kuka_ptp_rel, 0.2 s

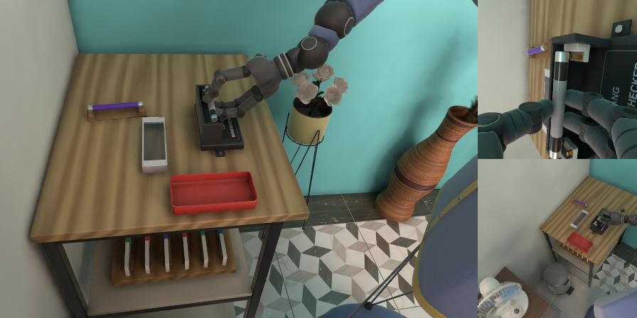R joints 108 47 -122 133 -13 -35 -72, 724 -9 86, 62 59 -51, -37 -36 -86, 9, tips 0 -15 174, 15 16 177, -15 16 177. Torso joints 555. Base. Camera 297 619 616, 34 -64 -69, -83 -55 10

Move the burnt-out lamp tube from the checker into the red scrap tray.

PTP_REL {A1 3.83, A2 -1.18, A3 0.28, A4 0.12, A5 -4.14, A6 4.27, A7 4.31}
GRIP(0.0)
